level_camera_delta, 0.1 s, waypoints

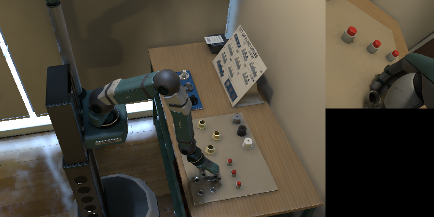R 203 1405 896, 0 100 0, 95 0 -32, 24, tips 15 28 125, 24 66 126, 6 67 125. Base. Camera 1434, -1 72 69, 100 1 0

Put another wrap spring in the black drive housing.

R500501500499500500481t500501499i500497500m500492500 B500500500
